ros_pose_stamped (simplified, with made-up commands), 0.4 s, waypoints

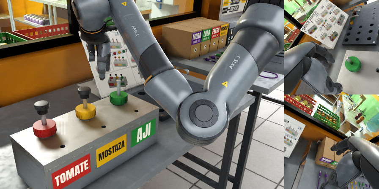R 432 -396 466, -1 0 -100, 90 -43 -1, 96, tips 17 -13 122, 29 106 123, 6 107 125, -18 107 121. L 467 337 250, 0 0 -100, -63 78 1, 52, tips 17 -12 123, 27 -81 125, 6 -81 124, -13 -40 67. Base. Camera -67 908 543, 51 -74 -43, -82 -58 3
right_pose: {position: {x: 0.4318, y: -0.3960, z: 0.4660}, orientation: {x: -0.845, y: -0.535, z: 0.002, w: 0.003}}
right_gripper: {position: 0.0960}
right_thumb: {thumb_x: 0.0169, thumb_y: -0.0127, thumb_z: 0.1219}
right_index: {index_x: 0.0291, index_y: 0.1060, index_z: 0.1235}
right_middle: {middle_x: 0.0056, middle_y: 0.1070, middle_z: 0.1246}
right_ring: {ring_x: -0.0180, ring_y: 0.1068, ring_z: 0.1211}
left_pose: {position: {x: 0.4669, y: 0.3374, z: 0.2503}, orientation: {x: 0.333, y: -0.943, z: -0.003, w: 0.000}}
left_gripper: {position: 0.0521}
left_thumb: {thumb_x: 0.0167, thumb_y: -0.0123, thumb_z: 0.1233}
left_index: {index_x: 0.0267, index_y: -0.0809, index_z: 0.1247}
left_middle: {middle_x: 0.0056, middle_y: -0.0810, middle_z: 0.1245}
left_ring: {ring_x: -0.0131, ring_y: -0.0400, ring_z: 0.0665}
base: {forward: 0.0000, left: 0.0000, turn_left: 0.000}

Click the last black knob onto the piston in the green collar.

left_pose: {position: {x: 0.4271, y: 0.1990, z: 0.2211}, orientation: {x: 0.094, y: -0.996, z: -0.002, w: 0.000}}
left_gripper: {position: 0.0528}
left_thumb: {thumb_x: 0.0169, thumb_y: -0.0115, thumb_z: 0.1237}
left_index: {index_x: 0.0267, index_y: -0.0816, index_z: 0.1246}
left_middle: {middle_x: 0.0056, middle_y: -0.0809, middle_z: 0.1245}
left_ring: {ring_x: -0.0132, ring_y: -0.0400, ring_z: 0.0663}
